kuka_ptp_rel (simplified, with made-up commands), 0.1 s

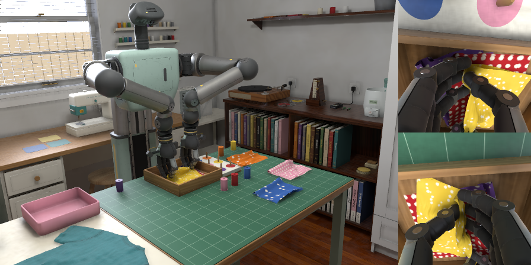R joints 93 20 -118 127 -63 -14 7, 334 -68 43, 0 5 -100, -100 -10 0, 0, tips 0 -12 145, 23 0 145, 0 6 147, -23 1 145. L joints 91 18 -118 130 -65 -19 23, 309 62 41, 1 -6 -100, 99 10 0, 0, tips 0 8 145, 23 -1 145, 0 -9 148, -23 2 145. Torso joints 754. Base. Camera 1569 -821 624, -77 58 -27, 60 80 -4

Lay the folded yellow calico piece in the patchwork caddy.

R: PTP_REL {A1 0.03, A2 -0.06, A3 0.05, A4 0.01, A5 -0.04, A6 0.05, A7 0.08}
R: GRIP(0.0)
L: PTP_REL {A1 -0.05, A2 -0.10, A3 -0.01, A4 0.23, A5 -0.08, A6 -0.15, A7 0.31}
